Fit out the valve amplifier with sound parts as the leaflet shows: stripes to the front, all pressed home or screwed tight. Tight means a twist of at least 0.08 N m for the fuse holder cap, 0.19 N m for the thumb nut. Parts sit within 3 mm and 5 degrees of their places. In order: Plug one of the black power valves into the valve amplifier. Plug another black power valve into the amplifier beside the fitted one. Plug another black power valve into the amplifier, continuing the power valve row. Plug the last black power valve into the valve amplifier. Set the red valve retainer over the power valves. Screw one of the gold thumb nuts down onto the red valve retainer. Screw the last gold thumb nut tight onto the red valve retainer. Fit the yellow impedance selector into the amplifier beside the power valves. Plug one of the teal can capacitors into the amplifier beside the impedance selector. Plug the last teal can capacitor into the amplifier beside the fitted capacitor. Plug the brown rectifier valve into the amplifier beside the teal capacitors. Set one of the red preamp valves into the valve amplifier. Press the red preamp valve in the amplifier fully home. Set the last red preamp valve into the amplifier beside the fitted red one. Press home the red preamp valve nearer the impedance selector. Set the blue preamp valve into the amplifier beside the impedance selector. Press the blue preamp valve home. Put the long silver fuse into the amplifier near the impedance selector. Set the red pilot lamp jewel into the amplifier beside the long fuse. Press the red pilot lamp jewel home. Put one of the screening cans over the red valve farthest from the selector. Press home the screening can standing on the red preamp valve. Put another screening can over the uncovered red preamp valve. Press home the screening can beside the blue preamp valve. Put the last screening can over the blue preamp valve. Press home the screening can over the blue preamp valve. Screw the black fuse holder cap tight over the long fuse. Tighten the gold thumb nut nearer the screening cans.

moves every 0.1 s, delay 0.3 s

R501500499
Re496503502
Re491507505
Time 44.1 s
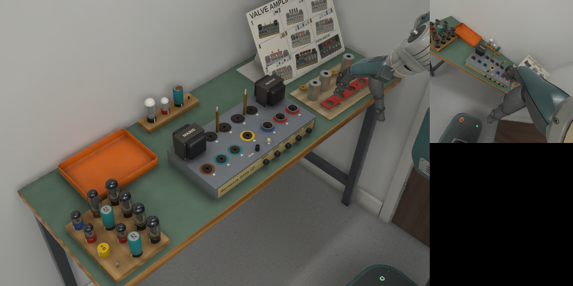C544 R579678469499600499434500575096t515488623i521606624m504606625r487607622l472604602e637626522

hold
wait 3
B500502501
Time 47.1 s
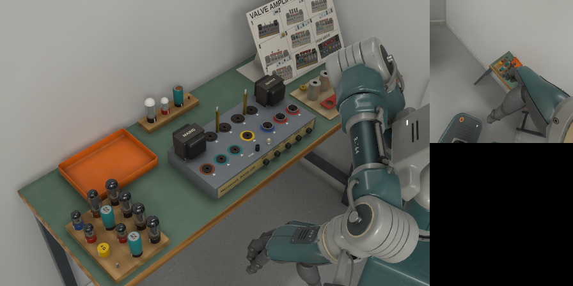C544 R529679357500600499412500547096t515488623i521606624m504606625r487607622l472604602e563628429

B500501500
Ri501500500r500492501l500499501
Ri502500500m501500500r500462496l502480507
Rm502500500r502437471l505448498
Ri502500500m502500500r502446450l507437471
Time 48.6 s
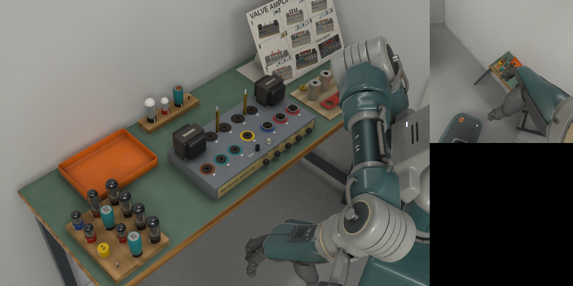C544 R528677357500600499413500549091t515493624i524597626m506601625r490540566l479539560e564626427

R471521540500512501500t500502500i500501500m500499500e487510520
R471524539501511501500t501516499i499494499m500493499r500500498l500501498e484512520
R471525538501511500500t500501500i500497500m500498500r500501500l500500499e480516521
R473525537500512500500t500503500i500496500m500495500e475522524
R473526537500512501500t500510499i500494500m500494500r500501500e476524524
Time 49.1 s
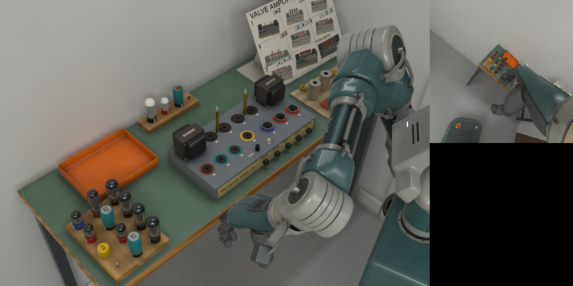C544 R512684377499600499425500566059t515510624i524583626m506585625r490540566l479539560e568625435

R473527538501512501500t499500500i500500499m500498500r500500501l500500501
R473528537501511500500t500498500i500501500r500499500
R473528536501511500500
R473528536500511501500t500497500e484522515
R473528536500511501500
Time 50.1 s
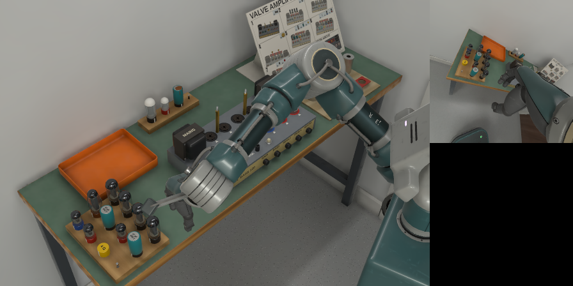C544 R481715418500600499459501591049t515515624i524579626m506579625r490540566l478539560e548647454

R474530535500511500500e484528502
R474530535501511500500e483536504
R473530534501511501500e482546507
R474532533500510501500e483552507
R474532533500510501500e484554501
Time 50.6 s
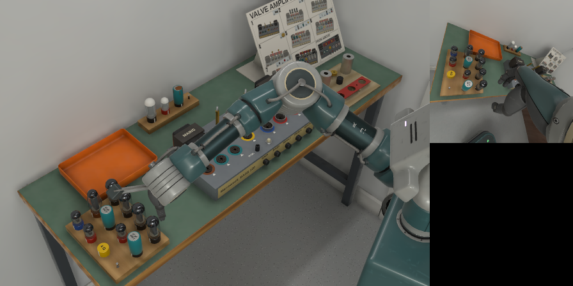C544 R465731438500600500479500598049t515515624i524579626m506579625r490540566l478539560e540660456

R476531531501510501500e485554493
R479530527501509501500e487550486
R485527519501506501500e490540484
R492521509500503501500
R498512502
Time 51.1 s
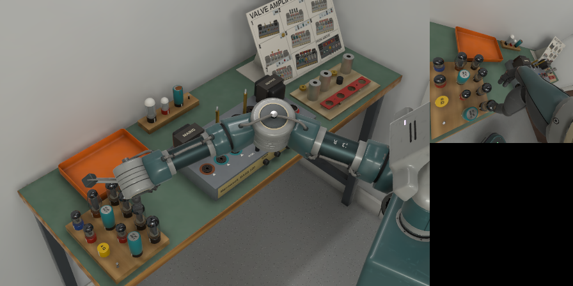C544 R451749457500600500498500600049t515515624i524579626m506579625r490540566l478539560e532686457

Re499511497
R501500499
Re498506496
hold
hold
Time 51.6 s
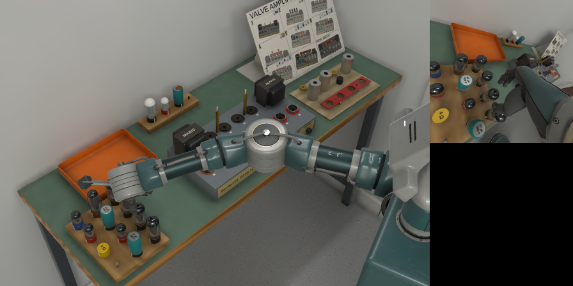C544 R448757461499600500502500600049t515515624i524579626m506579625r490540566l478539560e529698453

hold
hold
hold
R502499498
hold
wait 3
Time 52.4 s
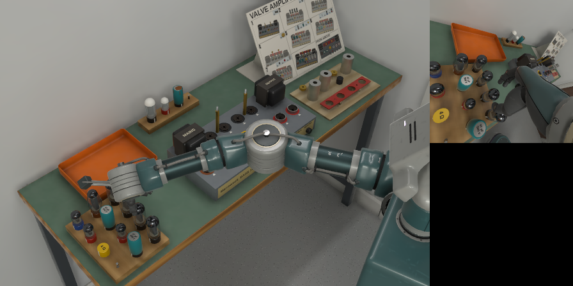C544 R448757461499600500502500600049t515515624i524579626m506579625r490540566l478539560e529699453

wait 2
R502501500500501500500t500505500i500495500m500495500
R502503502
R502508502t500505500i500495500m500495500e500514499
R502514501t500504500i500494500m500495500e499518498
R502517499t500504500i500494500m500495500
R501515498i500494500m500495500
R501509498t500504500i500494500m500495500
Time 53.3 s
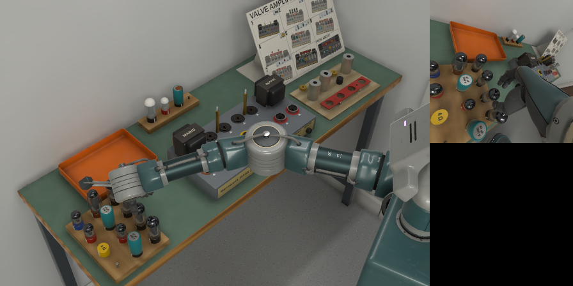C544 R448759462500600500503500600039t515520624i524574626m506574625r490540566l478539560e529701453

Rt500504500i500497500m500495500
Rt500499500i500499500m500495500
Rt500506499i499495499m500498499l500500499
Rt501518496i499490497m500494497r500501498l501500498
Rt502523494i499489497m500493497r500500497l501500497
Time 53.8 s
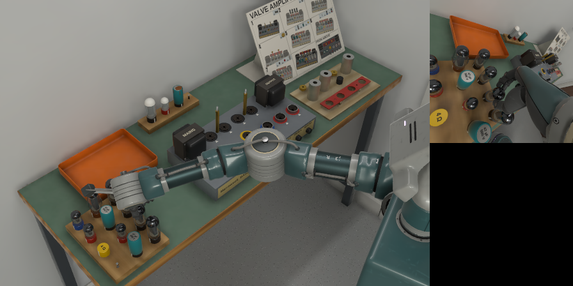C544 R448765462499600500503500600030t515522625i524567626m506567626r490540566l478539560e529705453

Rt502521494r500500497
Rt502522494i498488497m500491497r500500497l501500497
R501498500t502524493i498486496m500489496r500500497
R501489500t503527492i497485495m500488495r500500497l501500498
R502479501t503527491r500500497l500500498
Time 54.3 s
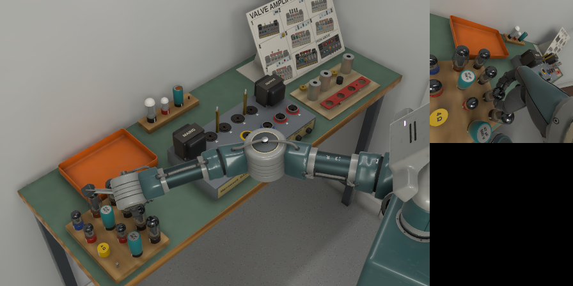C544 R448765462499600500503500600027t515524624i525566626m506566625r490540563l479539557e529705453

R507469507500497500500l500500498
R513463514500493500500t503528491r500501497l500500498
R520462524500490500500t504531490i498483495m499486495l500501498
R525465531500488500500t504534488i497481494m499485494e528479547
R527469535500486500500t504535486i497481493m499484493r499501499e534480547
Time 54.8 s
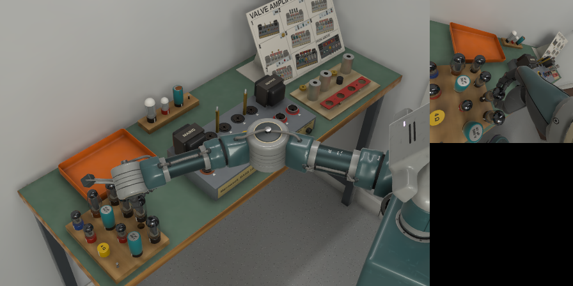C544 R450755464499600500500500600027t515524624i524566626m506566625r490540559l479539554e531701456

R528472536500485500500l500501499e536482543
R528475537500485499500r500501499e539487539
R528475537500485499500e541489535
R529477538500484500500e544491533
R530479538500484500500r499502499l500501500e546495530
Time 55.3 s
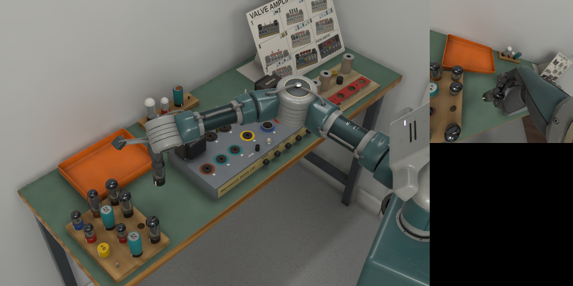C544 R463738482499600500475500597026t515525624i524566626m505566625r490541557l478541552e547690482

R530480539500484500500e547497526
R530481539500484500500e546499522
R530482539500483500500e543500518
R530484540500483500500e543502515
R530485541500483500500e541505512
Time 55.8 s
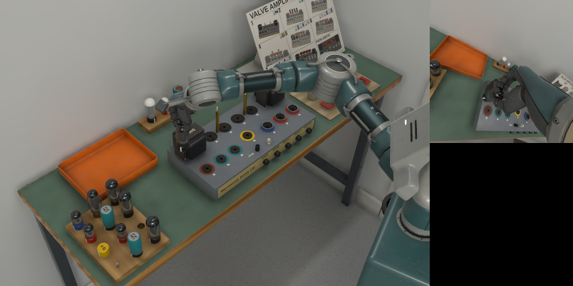C544 R478726504499600500448499585026t515525624i524566626m505566625r490543556l478542551e571685500

R531486541500483500500e536505509
R531488540500483500500e534504506
R531488541500483500500
R531490541500483500500
R532493541500483500500
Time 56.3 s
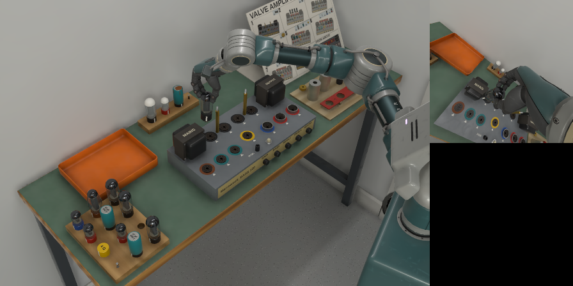C544 R494719527499600500424500565026t515525624i524566626m505566625r489543556l478542551e593686508

R532496542501482501500
R532498542501482501500
R532503541500483500500
R531508540501483500500e490501501
R528516537501483500500
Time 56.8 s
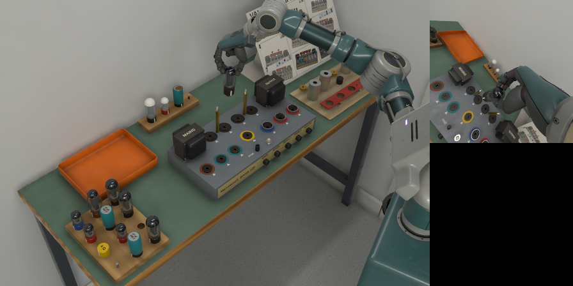C544 R509715549499600500408499540026t515525624i524566626m505566625r489543556l478542551e605689510

R525523533501485500500
R519534523501490500500
R512542513501494500500
R506547505
R502547499
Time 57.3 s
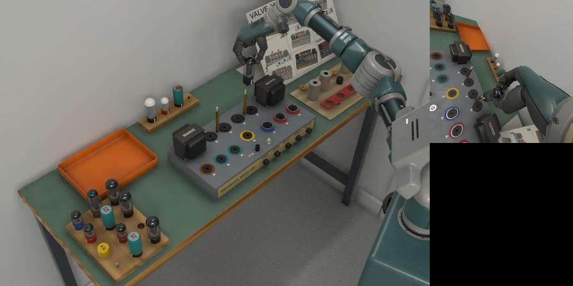C544 R526724572498600499400499509026t515525624i524566626m505566625r489543556l478542551e600691509

R502539497
R502526497
R500512497
R500503497
hold
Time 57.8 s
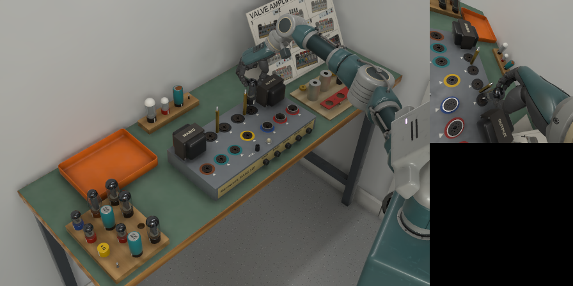C544 R528746575499600500400499506026t515525624i524566626m505566625r489543556l478542551e599702510

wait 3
R500498497
hold
R500498497500499500500
hold
hold
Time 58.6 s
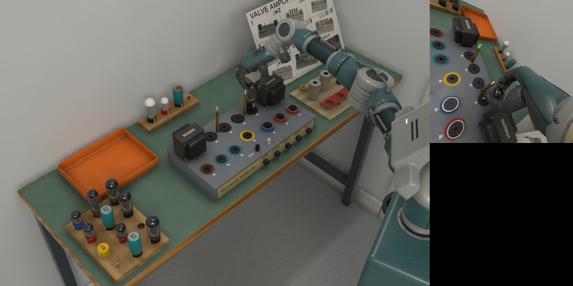C544 R528750575499600500400499506026t515525624i524566626m505566625r489543556l478542551e599703509

hold
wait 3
R501499497501500498500
R502500496502500496500
R502501495502500496500t505534487i497480493
R502503497e498497499
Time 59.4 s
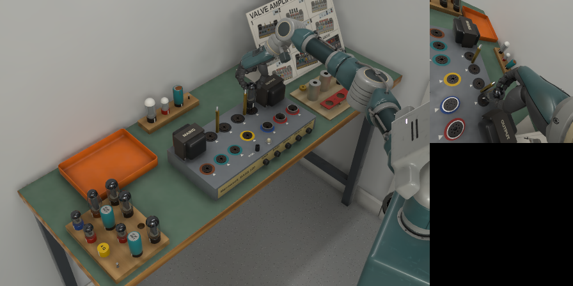C544 R527749575499600500400499505026t515525624i524566626m505566625r489543556l478542551e599703509

R501505498
R500504498501500500500
R500505497
R501504497
R501503497
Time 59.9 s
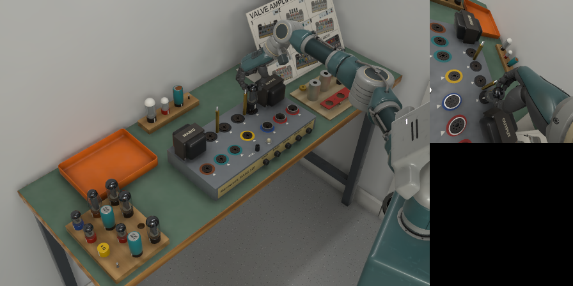C544 R528751575503600502400503505026t516525624i524566626m505566625r489543556l478542551e599702510

hold
hold
hold
R501499498500499500500
R501499498500498500500
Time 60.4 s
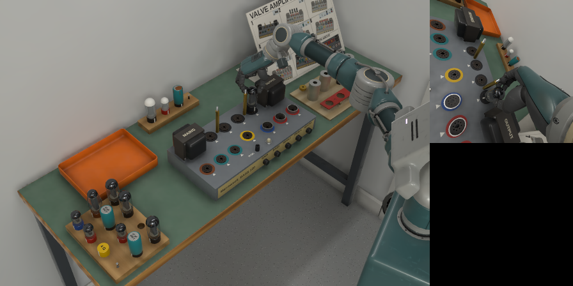C544 R528754575504600503400503505026t516525624i524566626m505566625r489543556l478542551e600703510

R500501497500498500500
R500503497
R501507497
R501511497t503534487m500485494
R502516498
R501520498
